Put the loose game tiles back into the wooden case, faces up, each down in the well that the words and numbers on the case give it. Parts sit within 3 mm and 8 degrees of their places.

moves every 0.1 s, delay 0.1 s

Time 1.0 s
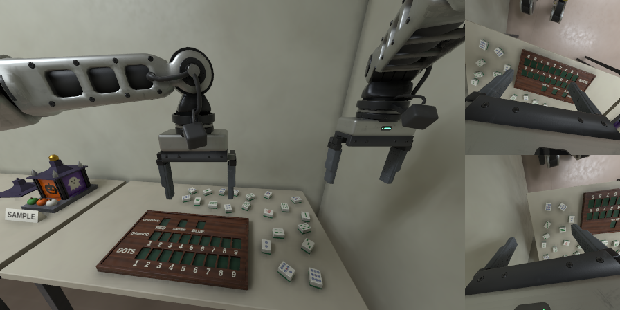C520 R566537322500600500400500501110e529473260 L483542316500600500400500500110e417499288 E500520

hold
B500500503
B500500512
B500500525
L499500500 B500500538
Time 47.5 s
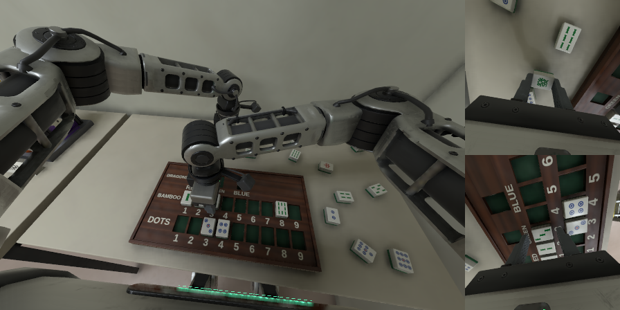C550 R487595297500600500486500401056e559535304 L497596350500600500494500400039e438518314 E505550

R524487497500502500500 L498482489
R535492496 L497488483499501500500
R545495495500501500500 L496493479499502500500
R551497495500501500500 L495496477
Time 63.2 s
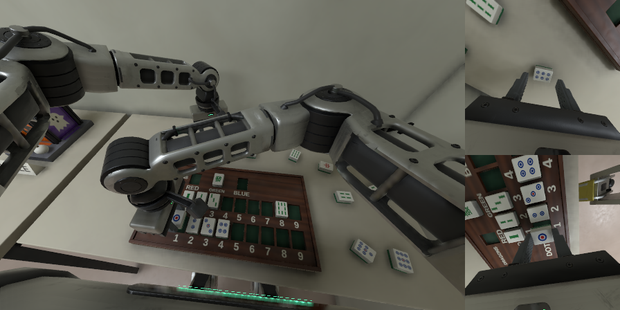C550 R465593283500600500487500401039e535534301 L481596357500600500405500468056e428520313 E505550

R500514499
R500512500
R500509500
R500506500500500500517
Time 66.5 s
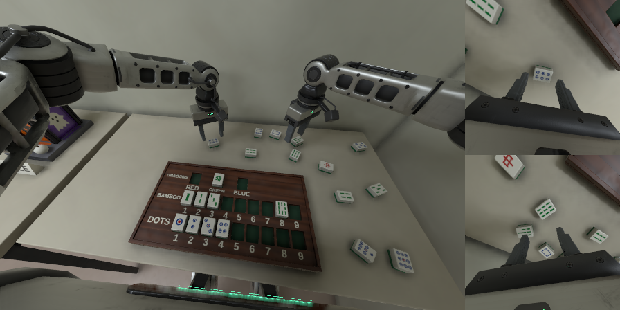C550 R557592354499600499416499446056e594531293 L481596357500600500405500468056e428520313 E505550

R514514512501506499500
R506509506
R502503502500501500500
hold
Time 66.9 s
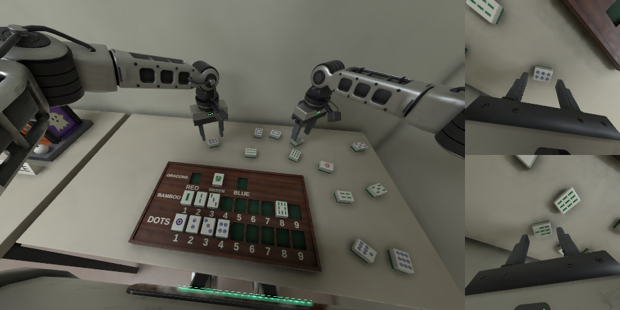C550 R563596358500600500412500452056e593533293 L481596357500600500405500468056e428519313 E505550

R499500499
hold
R500501500
R500507500500499500500e498499502
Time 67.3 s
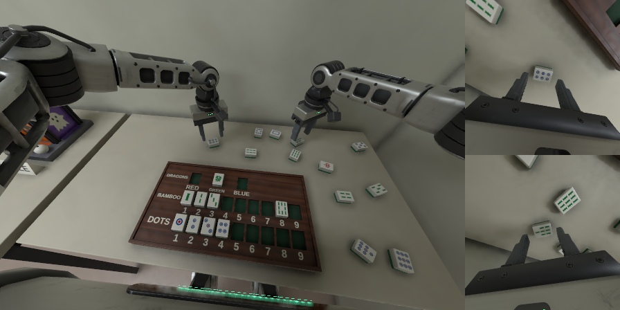C550 R563596358500600500412500452056e593533293 L481596357500600500405500468056e428520313 E505550

R499513500
R499514501501499500500
R499512500
R500508500
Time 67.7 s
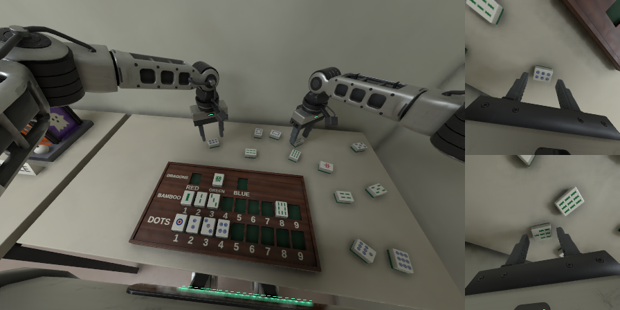C550 R563601358500600500413500451056e592535293 L481596357500600500405500468056e428520313 E505550

R500505500
R500503500
hold
hold
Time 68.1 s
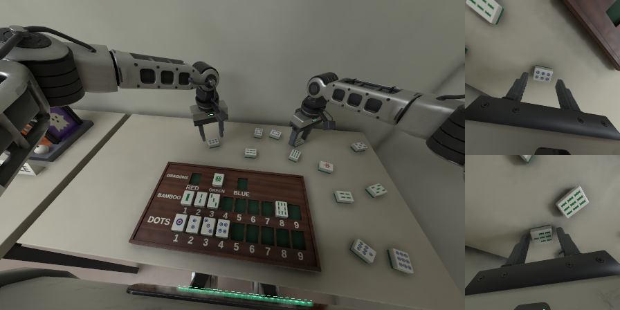C550 R563603358500600500413500451056e592535293 L481596357500600500405500468056e428520313 E505550

R500500500500500500474
hold
hold
hold
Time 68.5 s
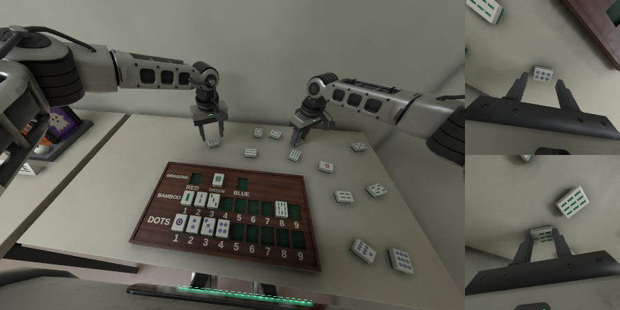C550 R563603358500600500413500451039e592536293 L481596357500600500405500468056e428520313 E505550

R500494500500498500500
R500483500500495500500
R498474498500492500500
R496473493500489500500
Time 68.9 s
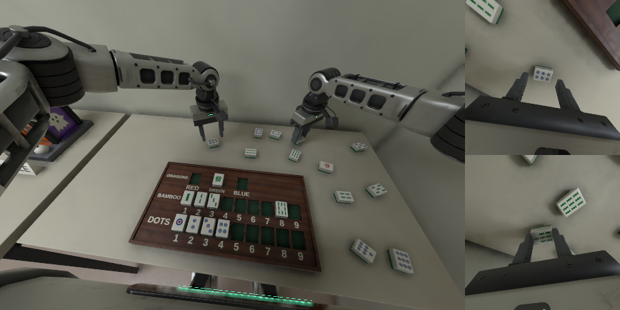C550 R562599358500600500415500447039e592534293 L481596357500600500405500468056e428520313 E505550

R492478485499487500500
R486484475499487500500
R480490466500487500500
R476494460500486500500e515495489
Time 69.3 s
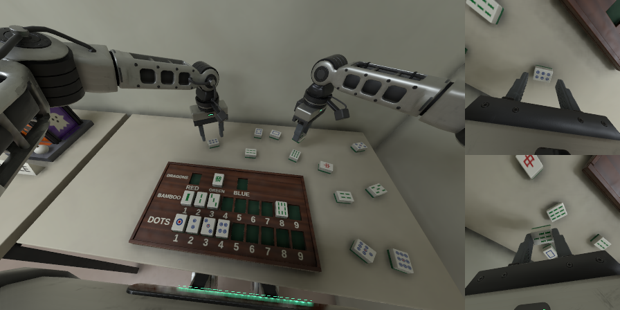C550 R558590350500600500427500432039e597530291 L481596357500600500405500468056e428520313 E505550

R475497457499486500500e512496491
R474500455499486500500e509498493
R474501455499487500500e508499494
R474500455499487501500
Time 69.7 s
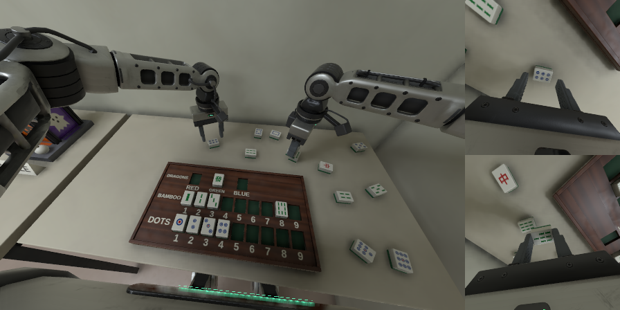C550 R547589332501600500443501418039e602529287 L481597357500600500405500468056e428520313 E505550

R474500455499486501500
R473499456500486500500
R473501456500486500500
R474502456499487500500
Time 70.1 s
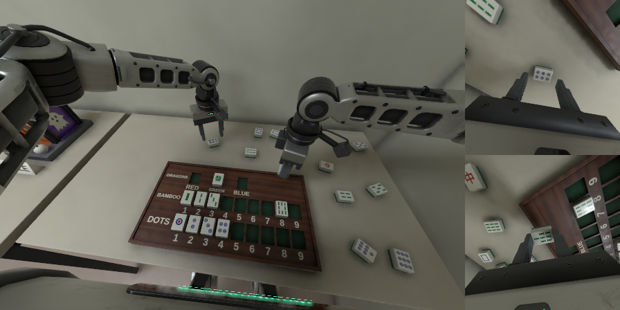C550 R535588313500600501460501408039e603528286 L481596357500600500405500468056e428519313 E505550

R476503458499487500500
R478505462499486500500
R483507471500488500500e487503509
R489509481500491500500e491504506
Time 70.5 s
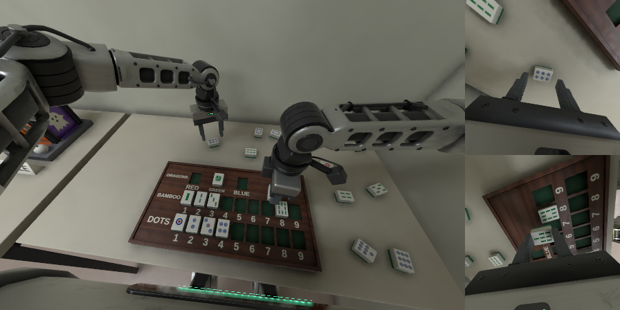C550 R525591295501600500481500402039e596531291 L481596357500600500405500468056e428520313 E505550

R494508490500494501500e493502503
R497505496e498502501
hold
hold
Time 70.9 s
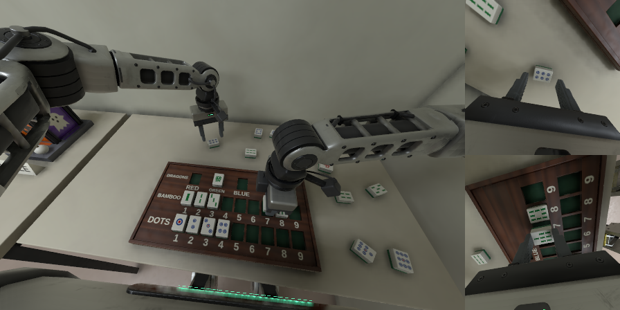C550 R523593292500600500487500401039e595532292 L481596357500600500405500468056e428520313 E505550

hold
R500506500 L500507500500501500500
R500513500 L500513500
R500515500 L500515500
R500513500 L500512500
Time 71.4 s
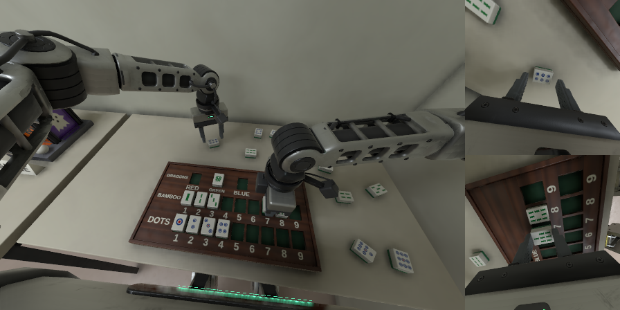C550 R523597292500600500486500401039e595535292 L481600357500600500405500469056e429522313 E505550

R500509500 L500509499
R500506500 L500506500
hold
hold
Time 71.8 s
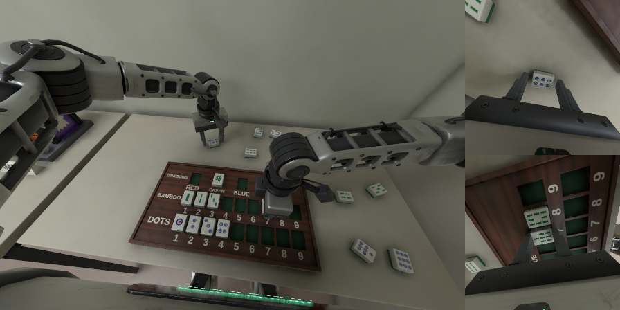C550 R523600292500600500486500401039e595536292 L481603357500600500405500469056e429523313 E505550

hold
R500500500500500500517 L501500500500500501474
hold
L500500500
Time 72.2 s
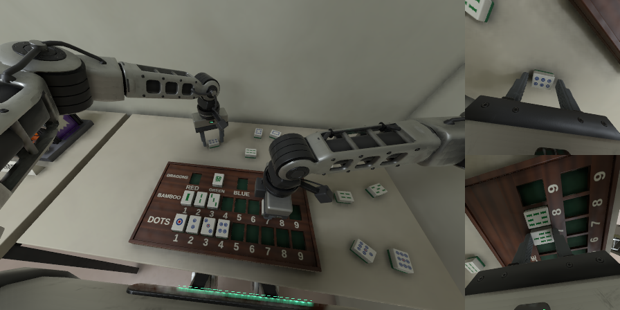C550 R523600292500600500487500401056e595536292 L481603357499600500405499469042e430524313 E505550

hold
R500496500500502500500 L499493500500499499500
R500488500500504500500 L500482500500496500500
R503482502500508500500 L501474498500493500500
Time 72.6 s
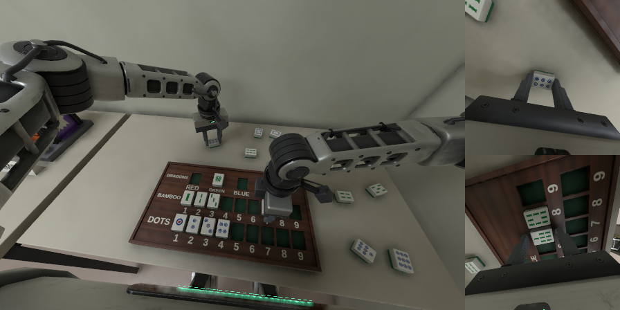C550 R523599292500600500485500401056e595535292 L481601357500600500405500467039e429522313 E505550

R507481504499511500500 L503474494500490500500
R515485509499513500500 L505478487500488500500
R525489515500514500500 L508483479500488500500
R534493521500514500500 L511489471500488500500e496484497
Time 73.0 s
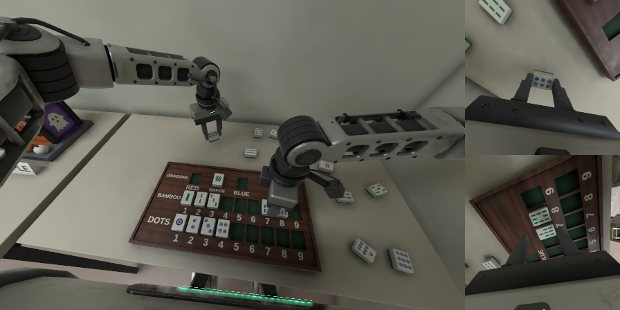C550 R528592295500600500468500405056e601531288 L483591353500600500412500453039e426515312 E505550

R540496525500513500500 L513494466500487500500
R543499527500513499500 L514498464500487500500
R544500527500514499500 L514500463499488500500
R544500528500514500500 L514500463499488500500
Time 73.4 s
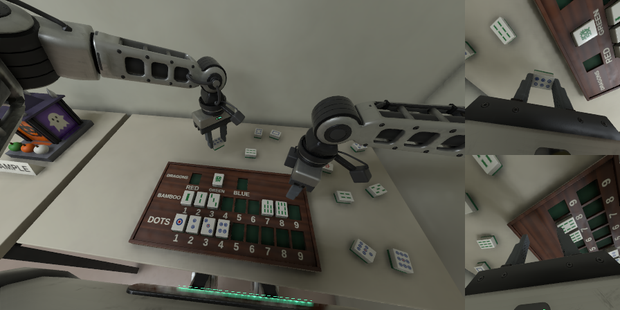C550 R542590304500600500452500412056e610530279 L487589340500600501420500440039e426511311 E505550

R545500528500513500500 L514500463500487500500
R545500527500513499500e512496483 L514500463500487500500
R544500527500514499500e509494487 L515500463500488500500
R544500528501514500500 L515500462499488500500
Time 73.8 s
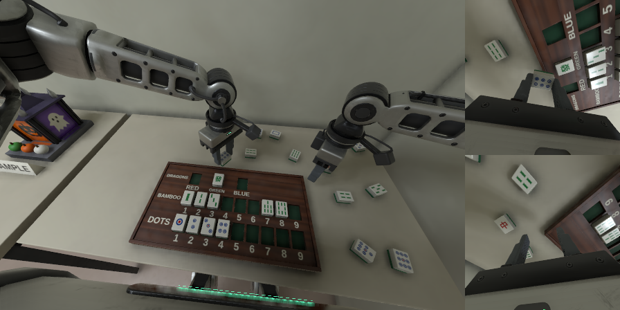C550 R564591317500600499433499425056e618528269 L494589322500600500434500425039e429508311 E505550

R544500528501514500500 L514500462499487500500
R544500527500514500500 L514499463500487500500e517490500
R544500527500514499500 L515500463500487499500
R544500528501513499500 L514500463500487500500
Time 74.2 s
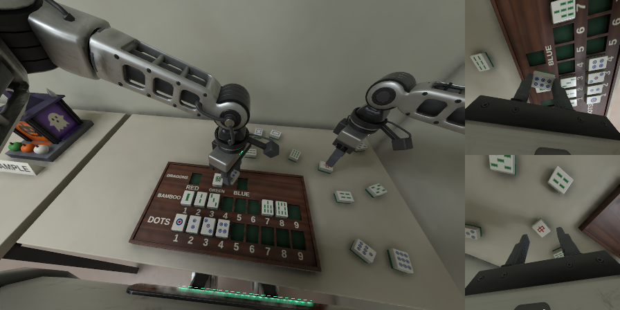C550 R583590329499600499419499441056e619528267 L500589306499600500449500414039e436504311 E505550

R543500528501513500500 L514500463500488500500
R544500528500514500500 L514500463500488500500
R544501528500514499500 L514501463499487500500
R541504526501513499500e488501519 L514503466499487500500
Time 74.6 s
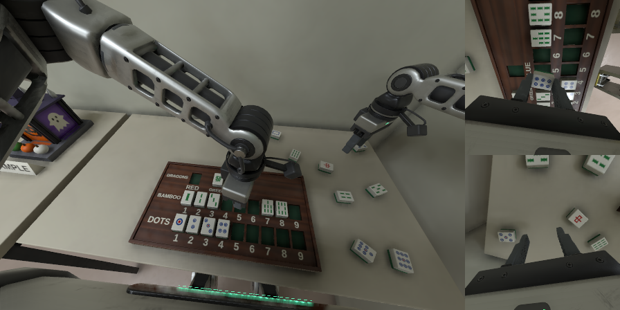C550 R600590339499600499410499456056e617529270 L505589292499600501464500407039e444503311 E505550

R537508523501513499500e486502520 L513505469500488499500
R529511519500512499500e484504519 L510508475500489499500
R518514513500509500500 L506510483500491500500
R509512507501506500500 L503508492499494500500
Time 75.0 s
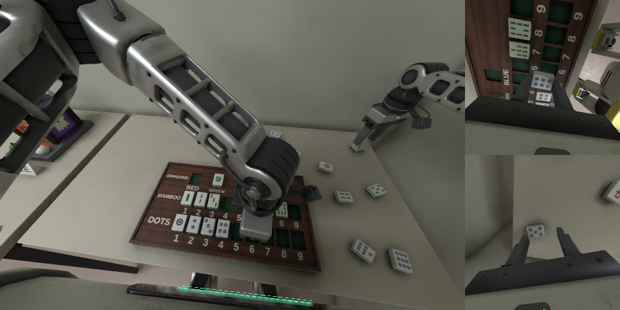C550 R616594349500600499403500474056e611530278 L511591279500600500481500402039e455503311 E505550

L501504497
hold
R500500500500500499500
hold
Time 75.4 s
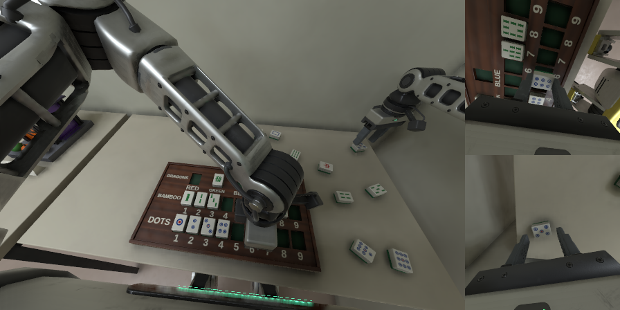C550 R619597350499600500402500480056e610532279 L511594277500600499486499401039e458505311 E505550

hold
R500506501 L500506500
R501513501500501500500 L500513499501500500500
R501515500 L500515499
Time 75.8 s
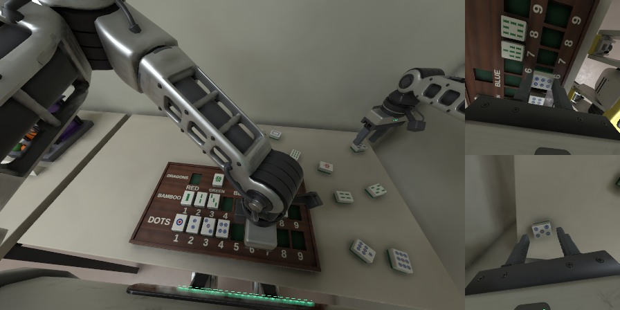C550 R619598351500600500402500480056e609533280 L512595277500600500486500401039e459506311 E505550

R501512500500501500500 L500512500
R500508500 L500509500
R500505500 L500506500
R500503500 L500503500
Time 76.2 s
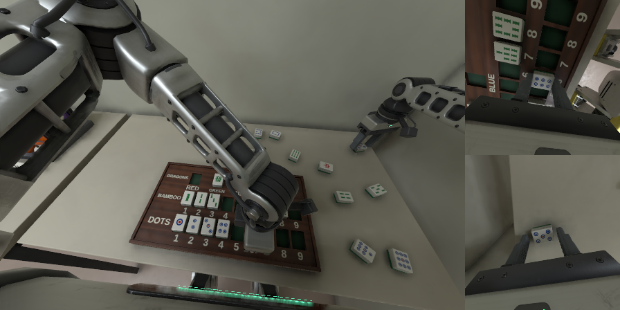C550 R619603351500600500402500481056e608535281 L511600276500600500486500401039e460509311 E505550

hold
hold
R500500500500500500474 L500500500500500500517
hold
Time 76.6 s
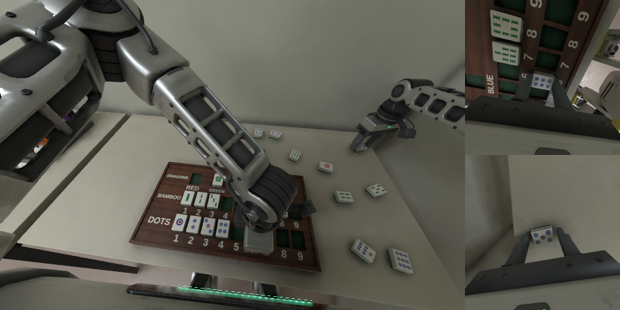C550 R619603351500600500402500481056e608535281 L511601276500600500486500401039e460509311 E505550

hold
hold
R500498500 L500499500
R500488500500497500500 L500492500500502500500
R499476500500493500500 L500485501500504500500
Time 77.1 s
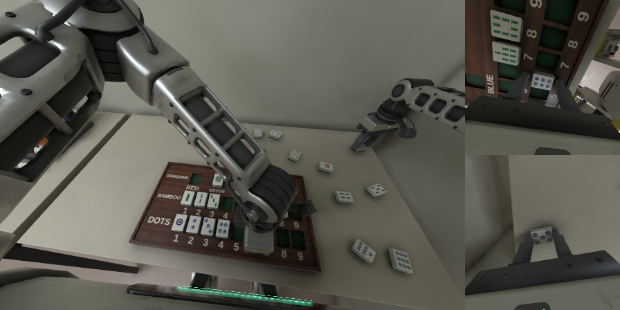C550 R619603351500600500402500481039e608535280 L511600276500600500486500401056e460509311 E505550

R494471497500489500500 L498482502500507500500
R488473494500486500500 L495483505500509500500
R477479489500484500500e512489488 L490487511500509500500
R466486483499484500500e513490484 L485491517500509500500
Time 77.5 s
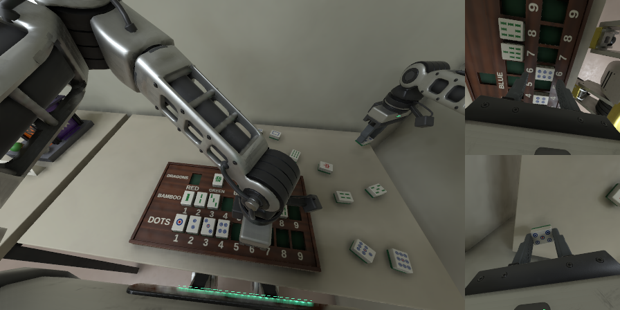C550 R614591348500600500408501461039e613530276 L509593279500600500474500404056e454504311 E505550

R456492479499485500500e512493484 L482495522500509500500
R450496476499485501500 L480498524500509501500e471497500
R448498475500484501500 L479499525500509501500e471496499
R448500475500484501500 L479500525500509500500e471497498
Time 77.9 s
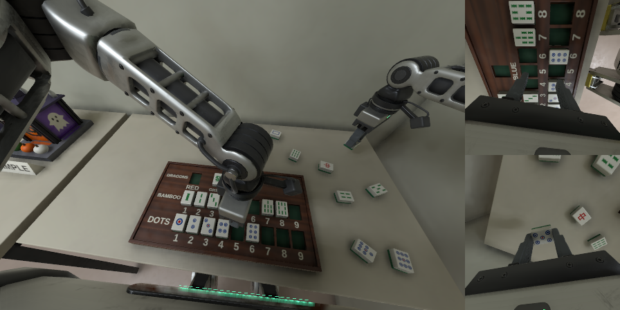C550 R593588339500600500420501440039e617527270 L501591289500600500461500408056e441502311 E505550

R447501475499484500500 L479500525500510500500e470501498
R447500475499485500500 L479500525500510500500e471502497
R447500475500485501500 L478500525500509500500
R448500475500484501500 L479500525500509500500
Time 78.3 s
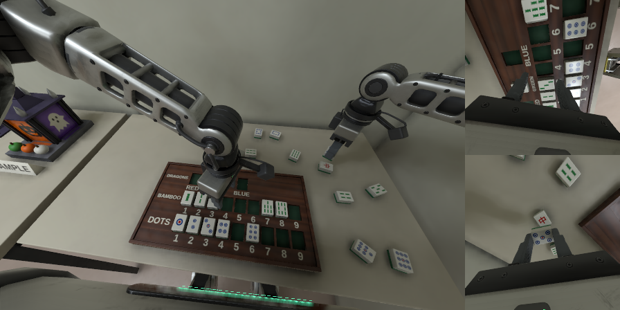C550 R571588328501600500435501424039e616527272 L492591300500600500448500414056e428503310 E505550

R448500475499484500500 L479500525500509500500
R448500476499484500500 L479501525500510501500
R448500476500485501500 L479500525501510501500
R448500475500485501500 L479500525501509500500
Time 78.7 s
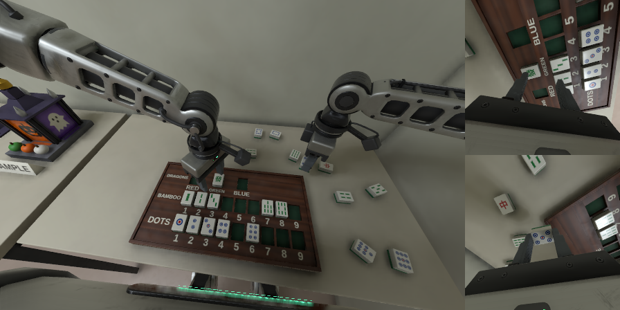C550 R548588318500600500455500411039e610528280 L483591311500600500436500423056e418504307 E505550

R448500475500484500500e474499526 L479500525500509500500
R448500475500484500500 L479500525500509500500
R448500476499484500500 L479500525500510500500
R448500476499485500500 L479500525500510500500
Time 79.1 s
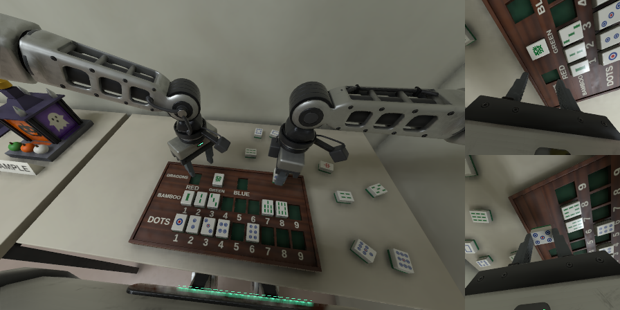C550 R529588308501600500474500403039e600528288 L475590320500600500428500431056e412506305 E505550

R448500475500485501500 L479500525500509500500e488501494
R448500475500484501500 L479500525500509500500
R449500475500484500500 L479499525501509500500
R448500476500484500500 L479500525501510500500
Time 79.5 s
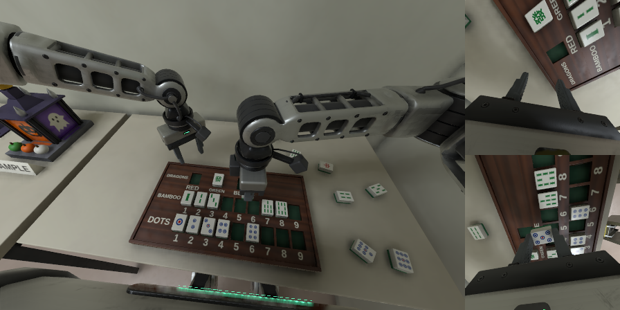C550 R504588296501600500501500400039e575530301 L465591332500600500418500443056e405508302 E505550

R448500476500485501500 L479501525500510501500
R449501476500485501500 L479502524500509501500
R454503478500484501500e449501501 L481504522500509500500
R460506480500485500500e455499498 L483506519500509500500
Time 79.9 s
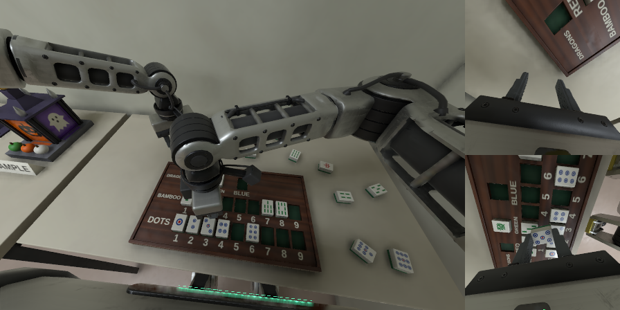C550 R482589286500600500524500403039e552531304 L456591343500600500411500455056e403510301 E505550

R472507486500488500500e469502497 L489508514500508500500
R483508492500491501500 L494508508501506500500
R493505497500495501500 L498505504
R498502499 L499502501
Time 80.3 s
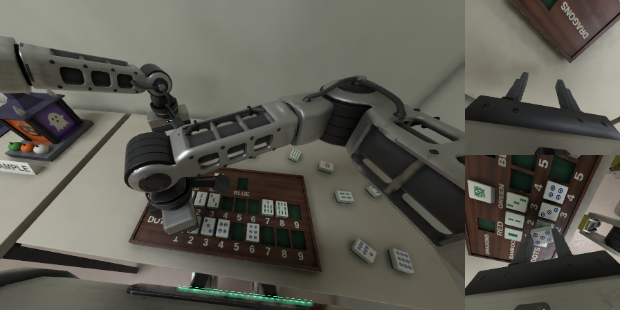C550 R473591282500600500537500407039e542532303 L453594347500600500407500463056e403513302 E505550

hold
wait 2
B499500493
B497500479
L501500500 B495500464
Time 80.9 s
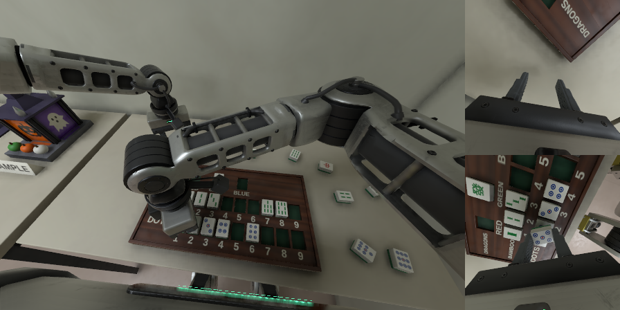C550 R473592282500600500537500407039e543532302 L453594347500600500407500463056e404513302 E505550

B493500451
L501500501 B492500440
R501500500 B491501432
L501500500 B491501427
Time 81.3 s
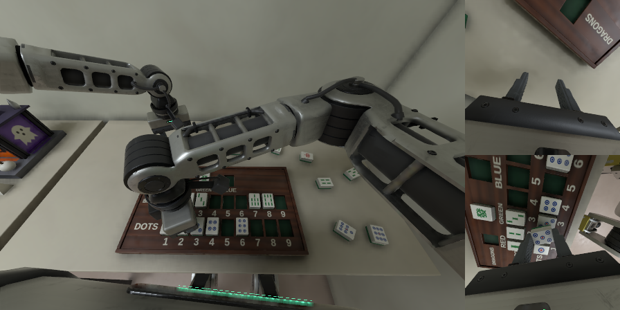C550 R473592282500600500537500407039e542532303 L453594347500600500407500463056e403513302 E505550

B490501426
B491501429
B491500435
B493500443
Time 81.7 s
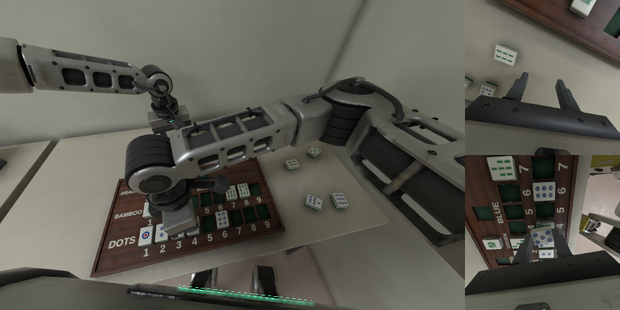C550 R474592282500600500537500407039e542532303 L453594347500600500407500463056e403513302 E505550

B494500454
B496501468
L499500500 B497500483
R499500500
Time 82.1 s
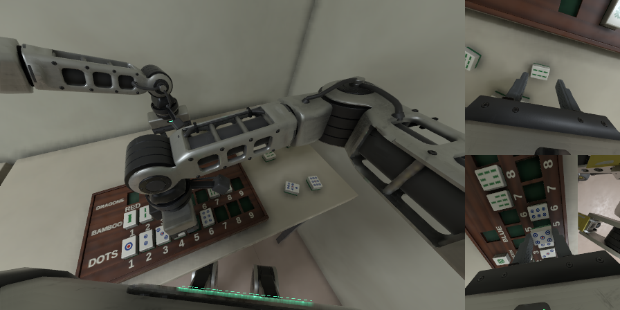C550 R473592282500600500537500407039e543532303 L453594347500600500407500463056e404513302 E505550

L499500500
L499500500
hold
hold
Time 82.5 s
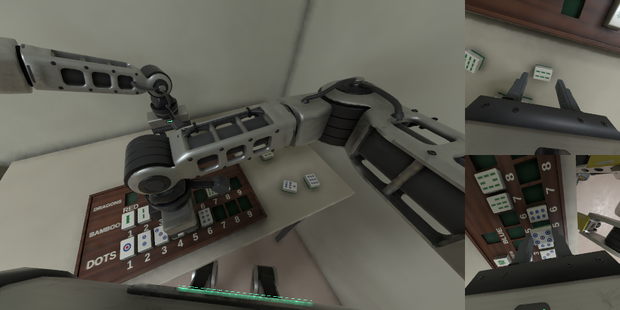C550 R473592282500600500537500407039e542532303 L453594347500600500407500463056e403513302 E505550

R500503500 L500503500
R500507501 L500507500
R499511501 L500511500
R499514500 L500514500
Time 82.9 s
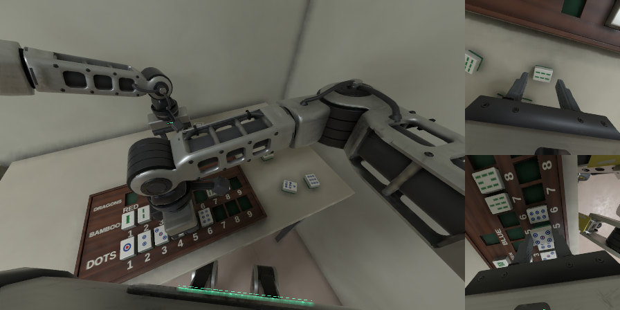C550 R473594282500600500537500407039e542533303 L453596347500600501407500463056e403513302 E505550

R500514500 L500514499
R500512500 L500512499
R500508500 L500509500
R500505500 L500506500499499500500
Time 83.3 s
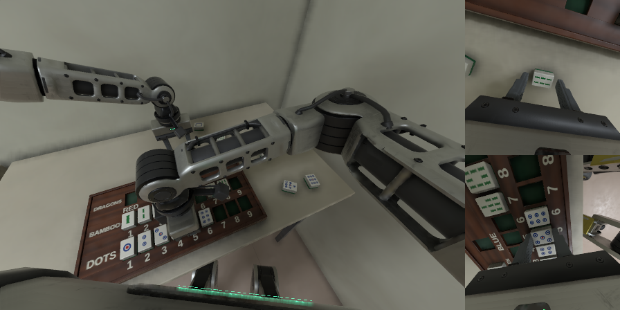C550 R473599282500600500537500407039e542536303 L453602347500600500407500463056e404516303 E505550

R500503500 L500503500
L500501500500500500500
L500500500
R500501500500500500517 L500500500500500500474
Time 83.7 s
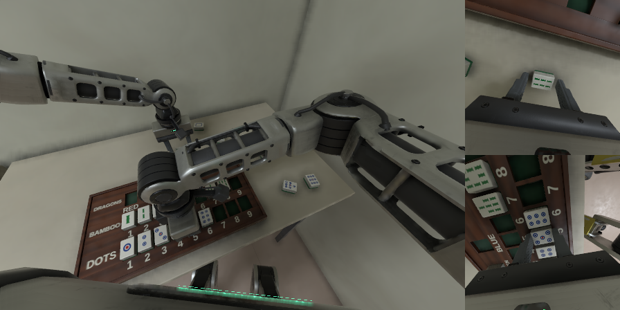C550 R473600282500600500537500407039e542537303 L453603347500600500407500462056e404517303 E505550

hold
R500500500
hold
R500498500 L500498500
R500492500500498500500 L500489500500496500500
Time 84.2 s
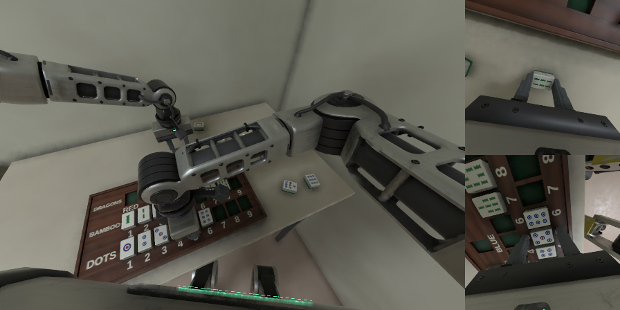C550 R473600282500600500537500407056e542537302 L453603347500600500407500462039e404517303 E505550

R501486500500495500500 L500478500500492500500
R504483502500492500500 L501474498500487500500
R508484504500490500500 L503476494500483500500
R516488506500490500500 L506482489500481500500
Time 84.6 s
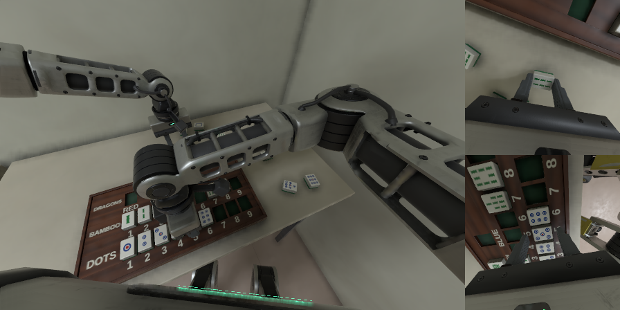C550 R474594283500600500545500411056e544533303 L453595346500600500414500449039e403512301 E505550

R524491509500490500500 L508487484500481500500e498488496
R531495512500489500500 L510493481500481500500e500488497
R535498514500489500500 L511496478500481500500e499492497
R536499514500489500500 L512499477499481500500
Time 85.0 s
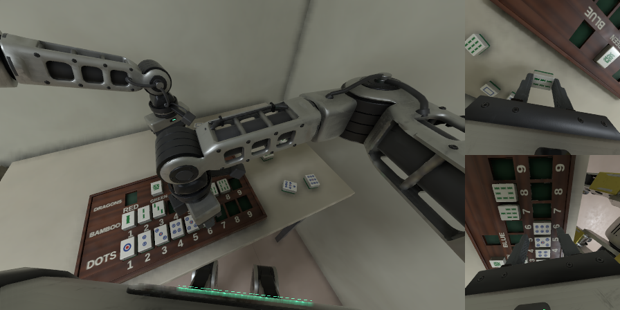C550 R483591286500600500557501418056e553531304 L456590340500600500429500429039e402509300 E505550

R536500514500489499500 L512499477500481500500
R536500515500489499500 L512500477500481500500
R536500515500490500500 L512500477500481500500
R536500514500490500500 L512500477500481500500
